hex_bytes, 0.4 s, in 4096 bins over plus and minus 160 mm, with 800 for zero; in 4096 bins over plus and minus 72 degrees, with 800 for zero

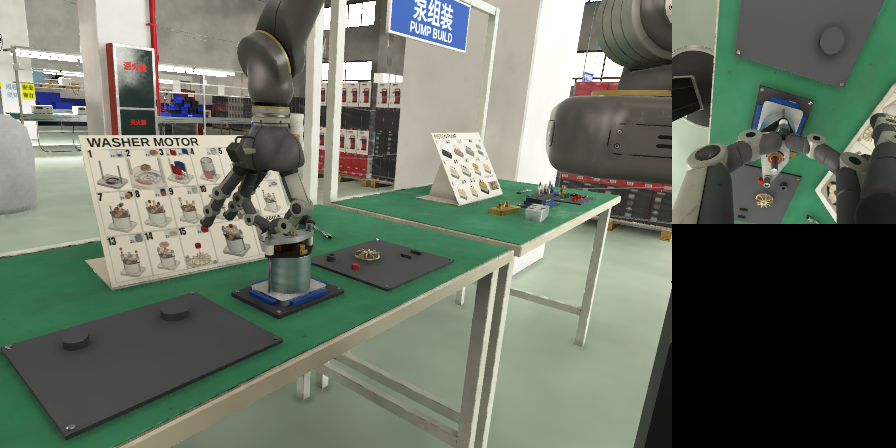R -103 202 748, 0 100 1, -88 0 48, 3, tips 0 -15 158, 30 114 165, 0 11 160, -30 116 165. Base. Camera 328, 1 24 97, 100 -5 0

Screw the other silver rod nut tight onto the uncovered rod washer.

7F27F7801803809D32FF48008197F48007878488007E37EC8007B1835800800800
